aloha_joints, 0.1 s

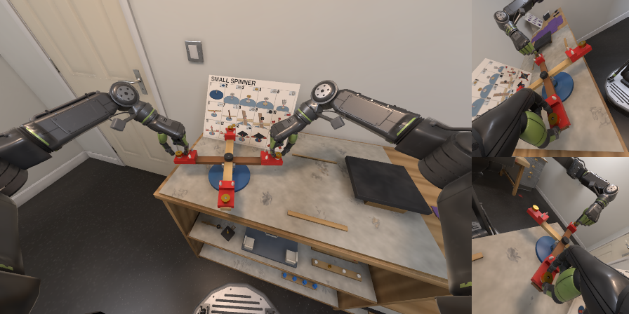R joints 94 35 -91 71 128 -78 -69, 525 -125 137, 0 1 -100, -21 98 1, 9, tips 14 30 124, 15 63 125, 6 45 63, -10 43 56, -22 42 51. L joints 91 53 -85 81 120 -75 -57, 514 233 137, 0 1 -100, -12 99 1, 16, tips 16 -27 124, 15 -71 126, 7 -44 64, -10 -43 56, -22 -42 51. Torso joints 380. Base. Head 3 44. Camera 107 5 513, 72 4 -69, 5 -100 0
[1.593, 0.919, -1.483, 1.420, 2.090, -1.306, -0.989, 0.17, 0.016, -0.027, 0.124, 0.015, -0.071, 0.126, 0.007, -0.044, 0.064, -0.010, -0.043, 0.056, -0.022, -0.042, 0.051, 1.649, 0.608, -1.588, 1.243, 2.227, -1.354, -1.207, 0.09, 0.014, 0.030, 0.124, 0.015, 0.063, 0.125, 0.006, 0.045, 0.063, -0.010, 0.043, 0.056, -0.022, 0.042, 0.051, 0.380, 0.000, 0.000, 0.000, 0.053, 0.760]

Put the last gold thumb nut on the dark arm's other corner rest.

[1.633, 1.024, -1.537, 1.627, 1.908, -1.084, -0.520, 0.21, 0.016, -0.023, 0.124, 0.015, -0.072, 0.125, 0.007, -0.043, 0.071, -0.010, -0.041, 0.061, -0.022, -0.040, 0.056, 1.717, 0.742, -1.679, 1.499, 2.090, -1.036, -0.727, 0.00, 0.016, 0.047, 0.119, 0.018, 0.047, 0.120, 0.006, 0.045, 0.063, -0.011, 0.042, 0.056, -0.021, 0.042, 0.050, 0.379, 0.000, 0.000, 0.000, 0.054, 0.760]
